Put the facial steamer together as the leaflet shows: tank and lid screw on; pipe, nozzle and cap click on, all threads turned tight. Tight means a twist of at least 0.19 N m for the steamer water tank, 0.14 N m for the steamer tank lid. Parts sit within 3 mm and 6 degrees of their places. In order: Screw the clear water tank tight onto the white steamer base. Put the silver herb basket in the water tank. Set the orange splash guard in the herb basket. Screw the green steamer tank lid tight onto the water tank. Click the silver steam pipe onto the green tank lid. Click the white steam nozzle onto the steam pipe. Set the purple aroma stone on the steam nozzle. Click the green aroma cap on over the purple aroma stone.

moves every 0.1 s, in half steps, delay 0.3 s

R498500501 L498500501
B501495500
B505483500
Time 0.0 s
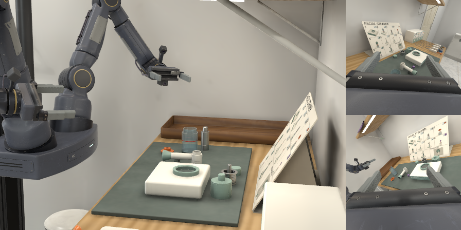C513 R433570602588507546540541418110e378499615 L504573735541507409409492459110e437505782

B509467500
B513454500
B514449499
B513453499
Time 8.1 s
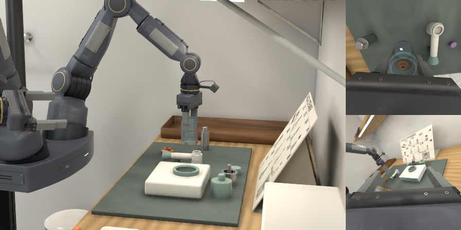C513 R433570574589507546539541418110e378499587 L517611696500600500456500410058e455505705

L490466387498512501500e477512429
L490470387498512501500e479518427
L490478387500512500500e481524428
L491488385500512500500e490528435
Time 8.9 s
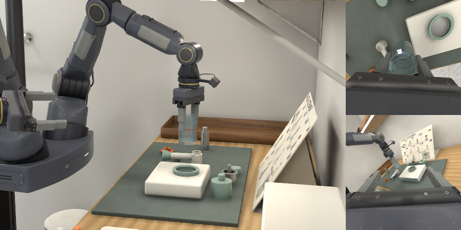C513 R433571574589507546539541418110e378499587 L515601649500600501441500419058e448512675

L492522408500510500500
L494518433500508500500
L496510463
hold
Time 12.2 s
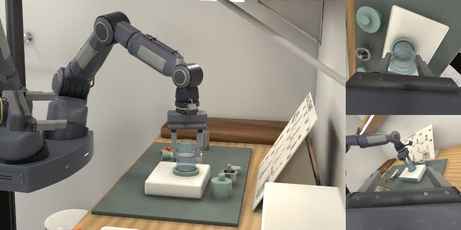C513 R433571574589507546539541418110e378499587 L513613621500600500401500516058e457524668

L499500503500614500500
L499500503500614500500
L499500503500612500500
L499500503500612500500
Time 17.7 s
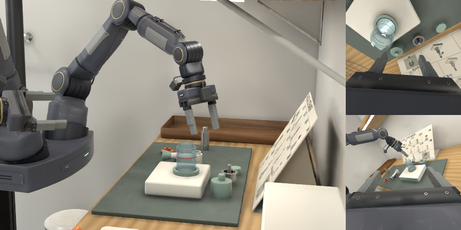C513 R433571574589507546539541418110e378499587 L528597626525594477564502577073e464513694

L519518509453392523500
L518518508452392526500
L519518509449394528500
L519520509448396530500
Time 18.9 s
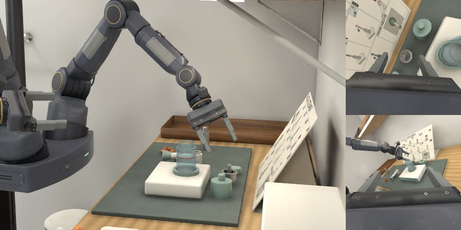C513 R433571574589507546539541418110e378499587 L541609631545579458411532466073e462514687

L504504505477472514500
L501500502492490506500
hold
hold
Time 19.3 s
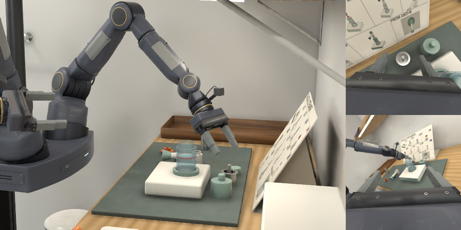C513 R433571574589507546539541418110e378499587 L544612632549574454431500427073e465516690

hold
hold
L506516493500500500467
L512536487
L514548488
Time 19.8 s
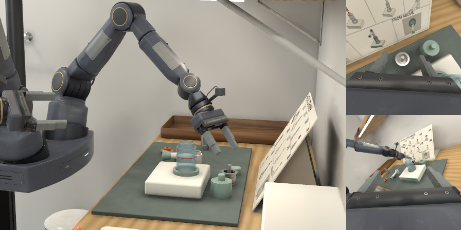C513 R433571574589507546539541418110e378499587 L544612632549574454432500427073e465516690

L511546491499502498500
L505540496
L500526500
L499512503
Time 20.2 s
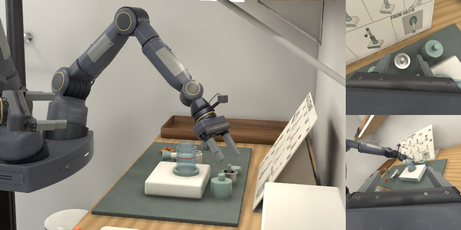C513 R433571574589507546539541418110e378499587 L546619629549575455432500427046e471523688

hold
hold
hold
L499498503500500500468
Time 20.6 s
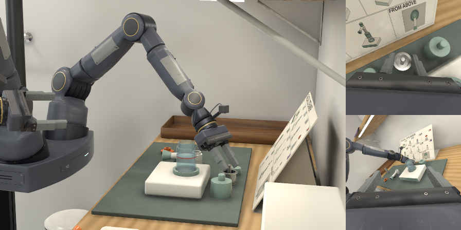C513 R433570574589507546539541418110e378499587 L547625629549574454431500427040e474525690

hold
hold
hold
hold
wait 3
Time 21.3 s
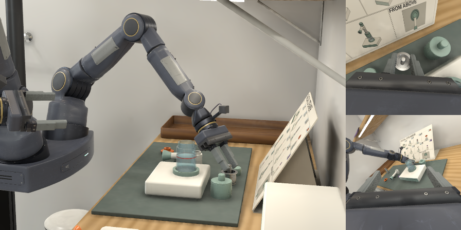C513 R433571574589507546539541418110e378499587 L547625629549574454431500427016e474525690

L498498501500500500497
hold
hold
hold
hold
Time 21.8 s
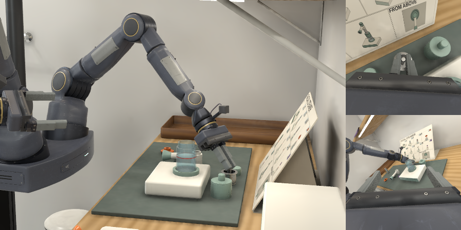C513 R433571574589507546539541418110e378499587 L547625629549574454431500427010e474525689

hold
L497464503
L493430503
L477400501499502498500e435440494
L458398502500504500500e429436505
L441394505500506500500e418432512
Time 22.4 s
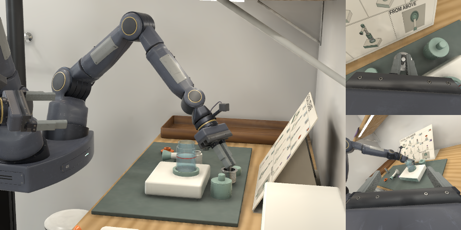C513 R433571574589507546539541418110e378499587 L547620629549574454431500427011e472524689

L431404505500508500504
L422410504500510500500
L414416505501510502500
L403438505500510500500
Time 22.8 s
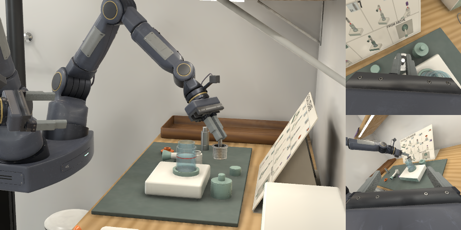C513 R433570574589507546539541418110e378499587 L537600629548574452429501430010e458511689

L394462505500510500500
L405494505500510500500
L424516505
L455520506500504500500
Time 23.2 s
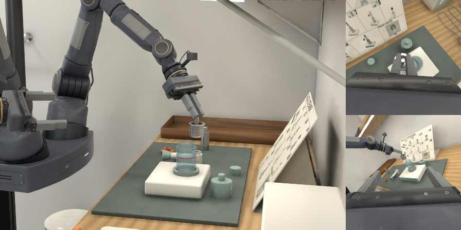C513 R433571574589507546539541418110e378499587 L516584630544574449424500436010e436498697

hold
L498500501
hold
hold
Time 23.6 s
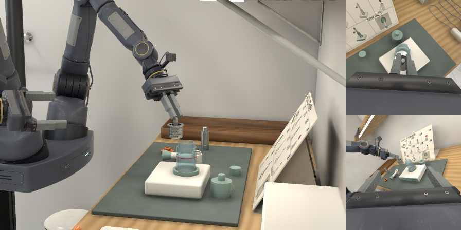C513 R433571574589507546539541418110e378499587 L506587630542574447421501438010e433496701

hold
L500488500
L506480493
L517482478
L528490467501500502500
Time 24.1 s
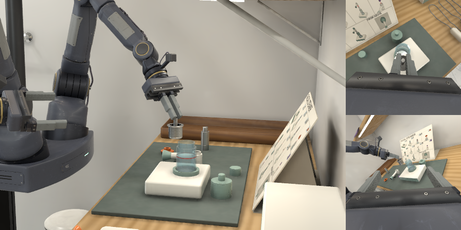C513 R433571574589507546539541418110e378499587 L506587630542574447421500438010e432496701

L532498461
L529502464
L519506477
L511508489
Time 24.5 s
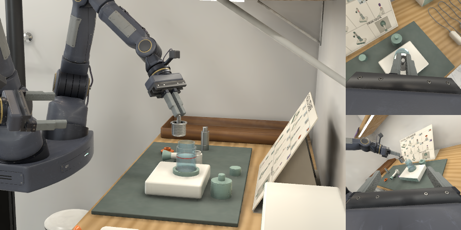C513 R433570574589507546539541418110e378499587 L509584626541574448421500438010e433497696

L504510498
L499512503
L497516503
L497518503
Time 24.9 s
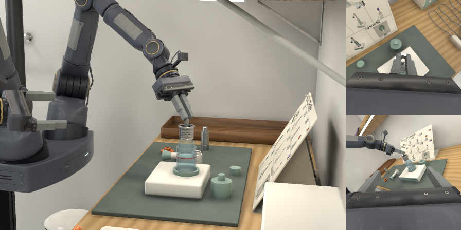C513 R433571574589507546539541418110e378499587 L514585620541575448421500438010e436500690

L499520503
L499520503
L499522503
L497522503
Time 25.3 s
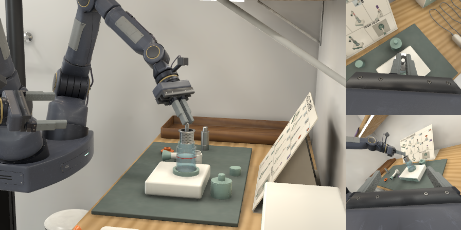C513 R433571574589507546539541418110e378499587 L514589620541575448421500438010e439501690

L497522503
L497520503
hold
L499502503
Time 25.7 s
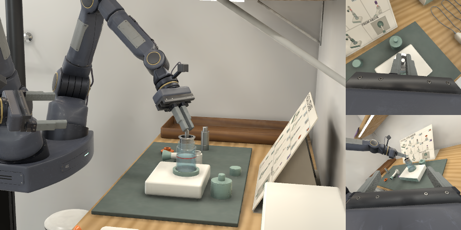C513 R433571574589507546539541418110e378499587 L514594620541575448421500438010e442502690

hold
hold
L499500503500500500534
hold
hold
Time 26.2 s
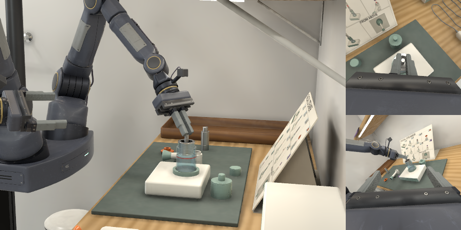C513 R433571574589507546539541418110e378499587 L514597620541575448421500438010e444503690

hold
hold
hold
hold
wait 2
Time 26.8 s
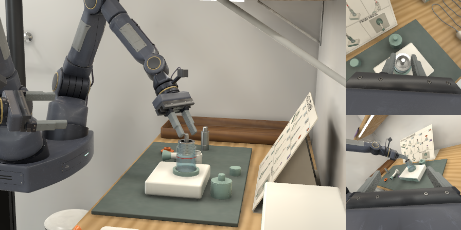C513 R433571574589507546539541418110e378499587 L514597620541575448421500438044e444503690

hold
L490484513
L480472530500498500500
L470472564502488504500
L466484596503478507500
L469506614506470508500
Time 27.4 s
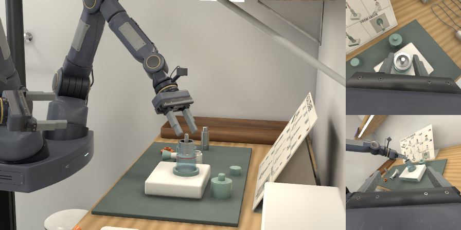C513 R433571574589507546539541418110e378499587 L512594622541575448422500438044e441501692

L476526620506464508500
L481538616506462508500
L483542617505460507500
L484544619506458504500
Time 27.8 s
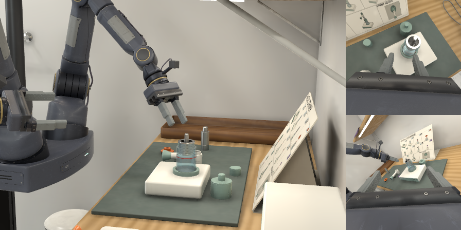C513 R433570574589507546539541418110e378499587 L506595643546578459435498424044e430496698

L483546622505458502500
L482544620505458502500
L484544619503458501500
L481544618501458497500
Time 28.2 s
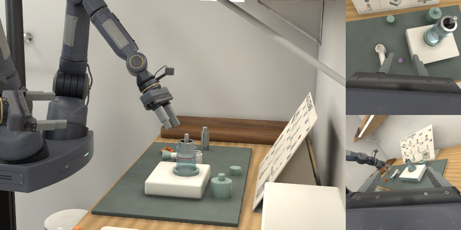C513 R433571574589507546539541418110e378499587 L502603667553581475459499409044e426495700

L482544620502458495500
L484544619502460495500
L485540610501462493500e563514554
L485530584500472494500e552516548
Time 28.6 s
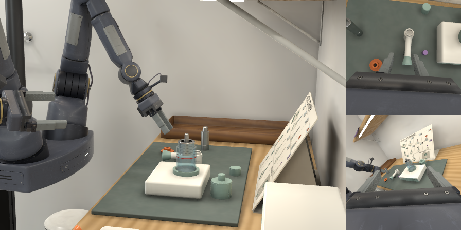C513 R433570574589507546539541418110e378499587 L499611688558581490484500401044e429495705

L490516549500484496500e532510530
L495508524499492498500
hold
hold
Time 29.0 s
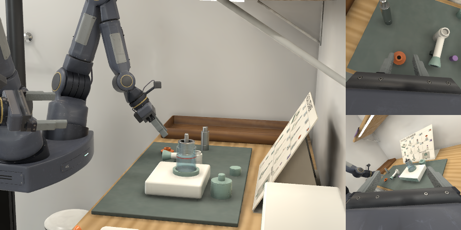C513 R433570574589507546539541418110e378499587 L496619708562578505508500400044e442498717

hold
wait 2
L500500500
hold
hold
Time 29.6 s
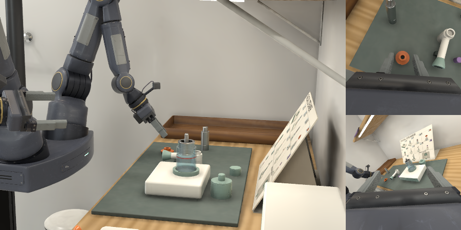C513 R433570574589507546539541418110e378499587 L496619709562578506509500400044e443498718

hold
L510516503e533514495
L519536503502500499500e562528494
L521548504e580540495
L514548503e576544501
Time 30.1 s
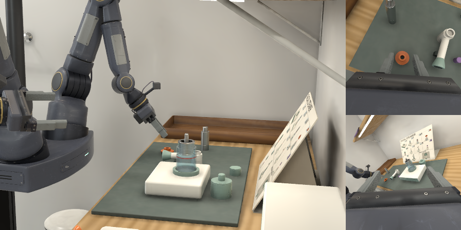C513 R433570574589507546539541418110e378499587 L496619709562578506509500400044e445499718

L507538501e560538504
L502530499e541530505
L498514501e521516504
Le508506503
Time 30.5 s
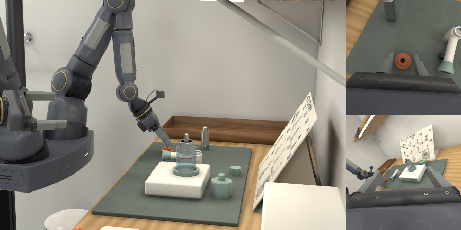C513 R433570574589507546539541418110e378499587 L500629709562578507509501400044e460507717

hold
hold
L498500501500500500474
hold
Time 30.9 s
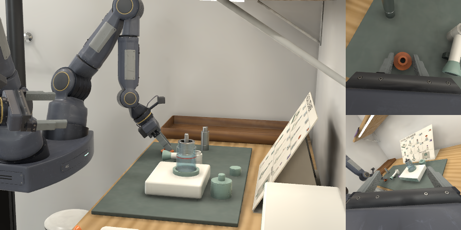C513 R433570574589507546539541418110e378499587 L500632709563578506509501400044e463509718

hold
hold
hold
hold
hold
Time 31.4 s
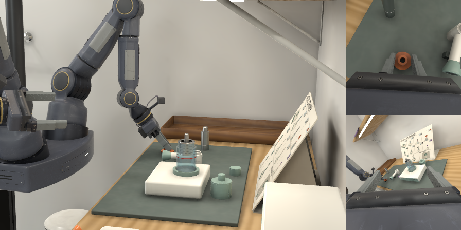C513 R433570574589507546539541418110e378499587 L500632709562578506509501400024e463509718

hold
L498482501
L500464496498502501500e458472528
L500442468499510503500e429456523
L500430437502518504500e411452504
L501432409502524504500
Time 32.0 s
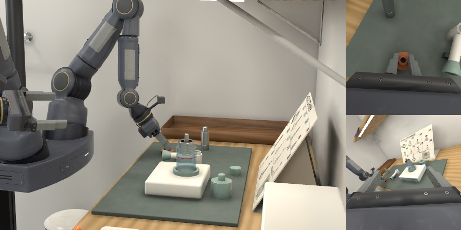C513 R433571574589507546539541418110e378499587 L500630709562578506509501400022e459506720

L502442395500526504500
L504450388500530504500
L504454388499530503500
L504454388498530501500
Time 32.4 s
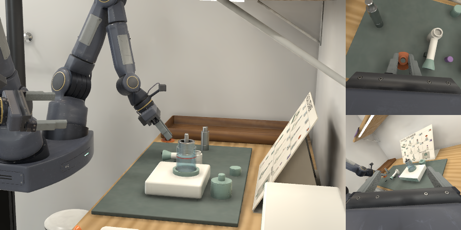C513 R433570574589507546539541418110e378499587 L501617695561579499496501400022e443498718

L503452386498532501500
L502454389498530501500
L502456389497530499500
L503454386499532498500
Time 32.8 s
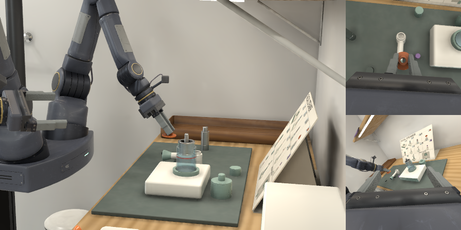C513 R433570574589507546539541418110e378499587 L502607671558580485475500403022e438496713

L504452388498532496500
L505452390498530496500
L502454393496528495500
L501470428497520497500
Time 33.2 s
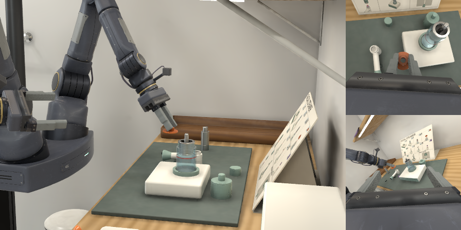C513 R433571574589507546539541418110e378499587 L503598647554580473454500411022e441497710

L499482461497512497500
L500494489
hold
hold
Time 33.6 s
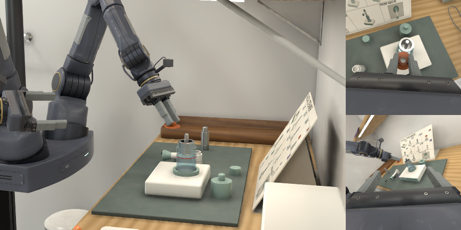C513 R433571574589507546539541418110e378499587 L504590629550578463440500420022e445499708

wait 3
L497496503
L498496505
hold
hold
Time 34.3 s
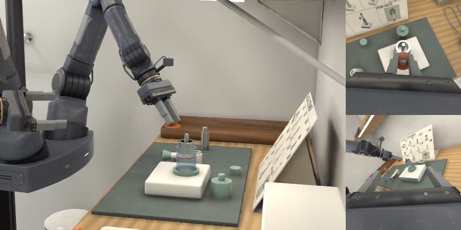C513 R433571574589507546539541418110e378499587 L504590628550578462439500421022e445499707

hold
L520500485
L541500468
L548504463
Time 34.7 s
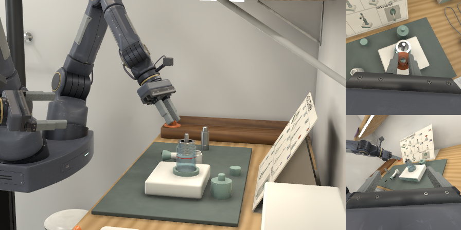C513 R433571574589507546539541418110e378499587 L504590628550578462439500420022e445499708

L540504471500502500500
L525504483
L512506493
L501508497
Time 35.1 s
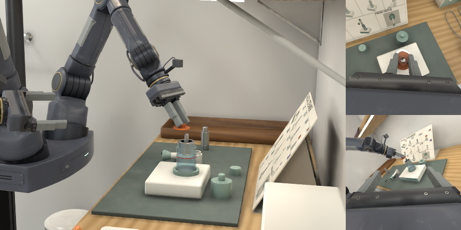C513 R433571574589507546539541418110e378499587 L513591621550578462439500421022e452503703

L498510501
L499512503
L499514503
L499514503
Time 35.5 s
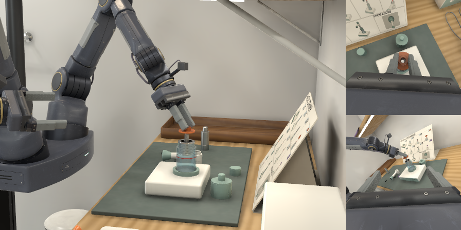C513 R433571574589507546539541418110e378499587 L514593620550578462439500421022e454505701

L497514503e494500485
L499514503
L499512503
L499512503
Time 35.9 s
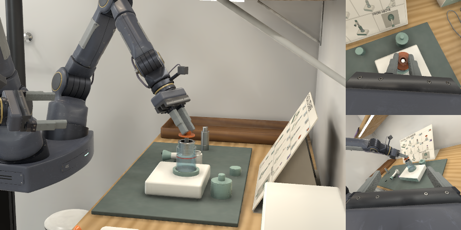C513 R433571574589507546539541418110e378499587 L514596620550578462439500421022e454505699

L499512503
hold
hold
hold
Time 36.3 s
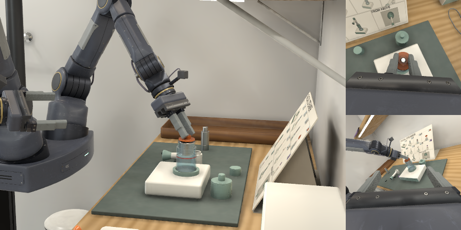C513 R433571574589507546539541418110e378499587 L514599620550578462439500421022e453506696

L499500503500500500530
hold
hold
hold
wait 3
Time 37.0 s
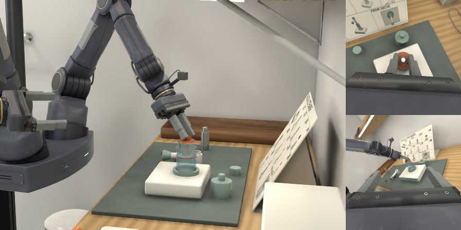C513 R433571574589507546539541418110e378499587 L514599620550578462439500421035e453506696

hold
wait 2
R524508512468492490469 L485480515
R550520521433484480500 L474466532500498500500
R570528528410476470500 L476466568500492500500
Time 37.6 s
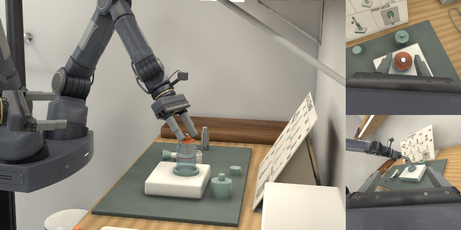C513 R433571574589507546539541418110e378499587 L514599620550578462439500421052e453506696

R579534530400468461500 L487480600501488502500
R582536531396462456500 L503496618501484502500
R582534531399458455500 L516510617503482501500
R582534531400454452500 L523518620503482501500
